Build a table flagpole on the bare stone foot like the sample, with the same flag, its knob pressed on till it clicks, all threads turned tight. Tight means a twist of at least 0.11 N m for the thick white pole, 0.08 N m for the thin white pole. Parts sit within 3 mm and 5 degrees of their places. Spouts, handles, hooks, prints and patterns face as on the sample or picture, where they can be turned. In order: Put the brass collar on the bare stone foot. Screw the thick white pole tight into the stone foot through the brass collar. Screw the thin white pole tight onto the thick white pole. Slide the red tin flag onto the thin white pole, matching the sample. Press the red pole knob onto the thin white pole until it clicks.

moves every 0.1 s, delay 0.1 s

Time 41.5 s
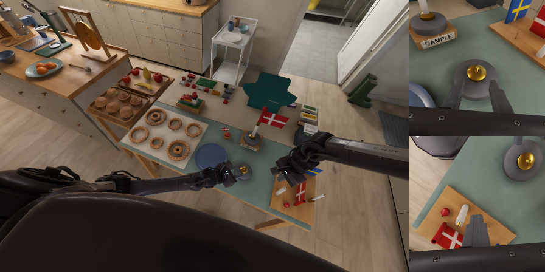C556 R583679310500600500468500595000e613559263 L543701328574556537544500410040e430623281

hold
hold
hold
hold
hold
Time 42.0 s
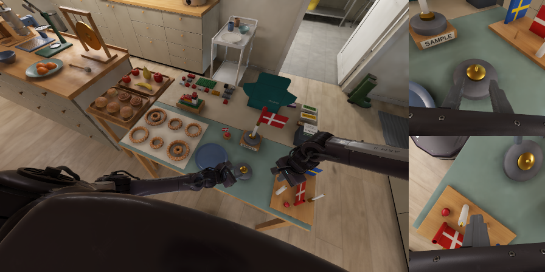C556 R583679310500600500468500595000e613559263 L543701329574556537544500410040e430623282

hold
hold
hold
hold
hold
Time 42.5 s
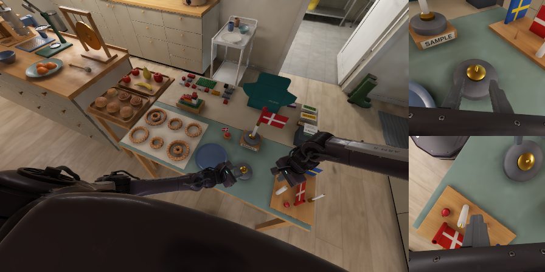C556 R583679310500600500468500595000e613559264 L543701329574556537544500410040e430623282

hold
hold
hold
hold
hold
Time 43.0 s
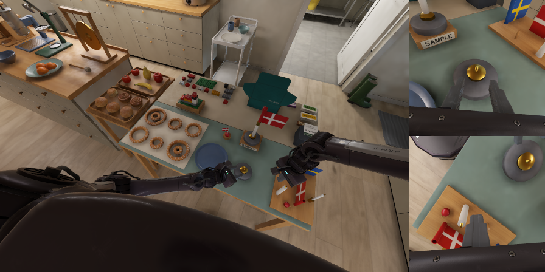C556 R583679310500600500468500595000e613559263 L543701329574556537544500410040e430623282

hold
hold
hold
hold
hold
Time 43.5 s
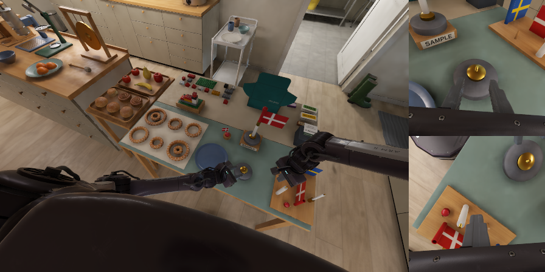C556 R583679310500600500468500595000e613559263 L543701329574556537544500410040e430623282

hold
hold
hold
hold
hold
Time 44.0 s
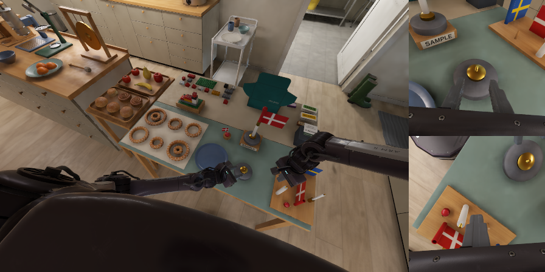C556 R583679310500600500468500595000e613559263 L543701329574556537544500410040e430623282

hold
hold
R503500496500500500536
R508501492
R514503488
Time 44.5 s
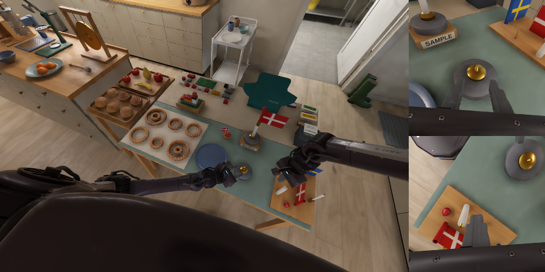C556 R585679309500600500468500595003e614559262 L543701329574556537544500410040e430623281

R517504486
R514503488
R510501491
R505500495
hold
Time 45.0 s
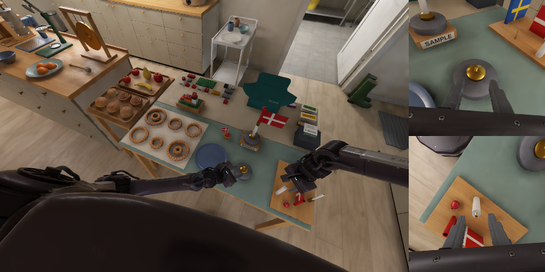C556 R592681304500600500468500595036e617559257 L543701329574556537544500410040e430623282

hold
hold
hold
R498499499
hold
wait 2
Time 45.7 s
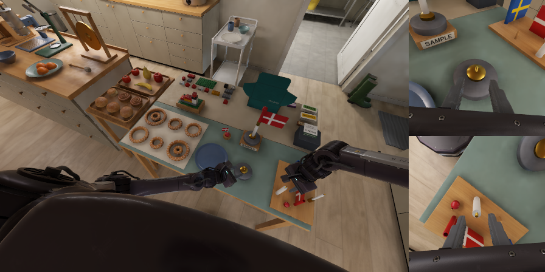C556 R592681304500600500468500595036e617559257 L543701329574556537544500410040e430623282

R499503500
R499508500
R500513499
R500518499
R499520499
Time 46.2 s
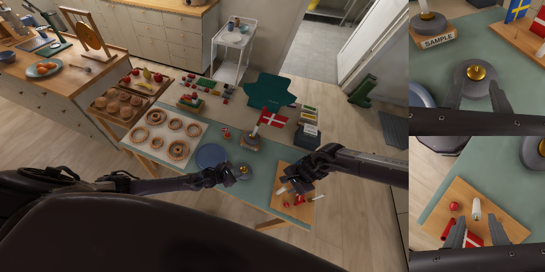C556 R592687304500600500468500595036e616562259 L543701329574556537544500410040e430623282

R499518499
R499512499
R499507500
R499503499
hold
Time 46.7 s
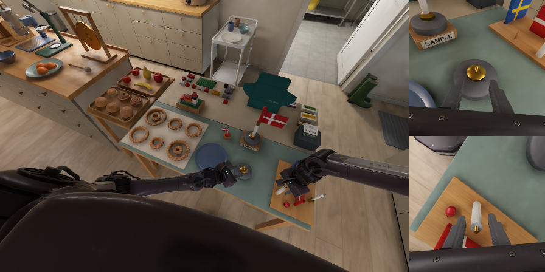C556 R592694304500600500468500595036e614566261 L543701329574556537544500410040e430623282

hold
R499499500500500499464
hold
hold
hold
hold
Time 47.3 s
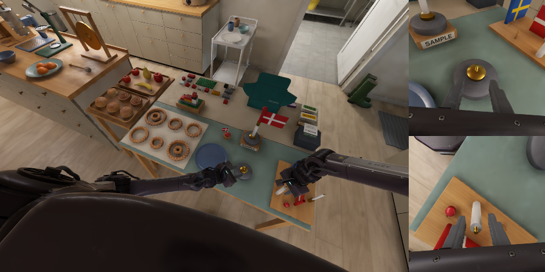C556 R592694304501600500468500595028e614566261 L543701329574556537544500410040e430623282

hold
hold
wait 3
R499496499 L500501500
R499492499 L502503501
R499485499 L504505502
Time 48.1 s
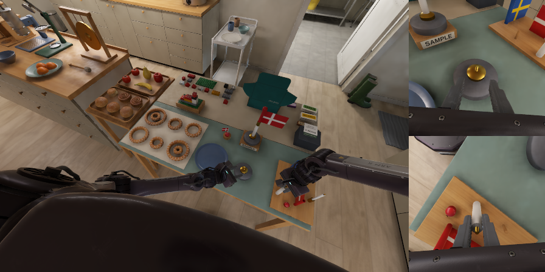C556 R592692304501600500468500595016e614565260 L544702329574556537544500410040e431623282

R498479500 L504507502
R493476504 L503507502
R487475508 L503507502
R479479514 L501506502
R470485520 L500504501
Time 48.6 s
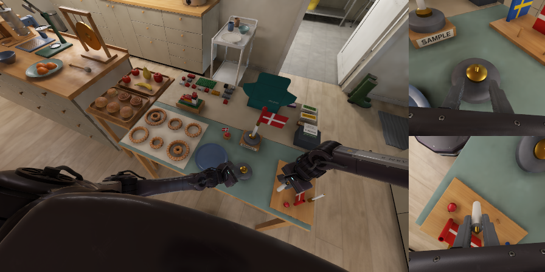C556 R586680308500600500468500595016e614559261 L546706331574556537544500410040e436624282

R464493526
R460498529
R458499530
R458499530
R461501527
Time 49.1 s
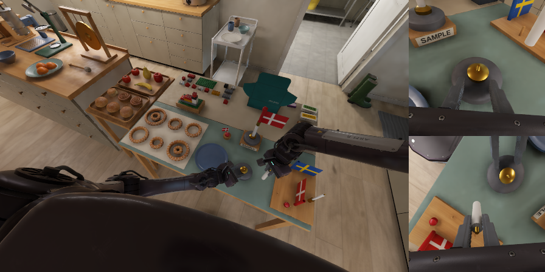C556 R566679324501600500468501595016e600563277 L546707330574556537544500410040e437624282

R465502524
R473504519
R481504513
R490504507
R497503502
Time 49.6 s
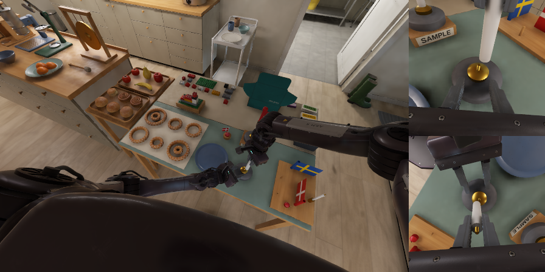C556 R553681333501600500468501595016e587567284 L546707330574556537544500410040e437624282

R500502500
R500500499
hold
hold
hold
hold
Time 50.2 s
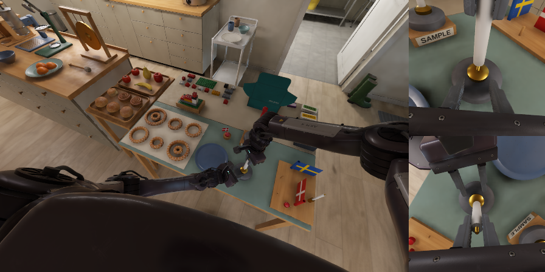C556 R552682334501600500468500595016e586568285 L546707330574556537544500410040e437624282

R501499498
hold
hold
hold
L500501499
L500503499
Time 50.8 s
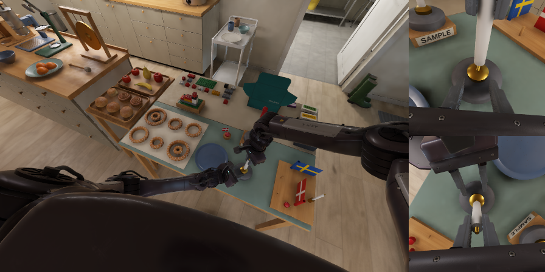C556 R553682333501600500468500595016e587568284 L546707331574556537544500410040e437624282

L500505499
L499508498
L497509498
hold
hold
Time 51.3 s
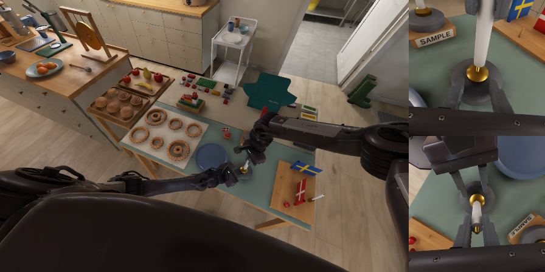C556 R553682334501600500468500595016e587568285 L547707331576554537544500410040e439624282

L497509498
hold
R501500499 L496510497
R500502499 L496512497
R500504500
R500505500 L495513497
R500505500
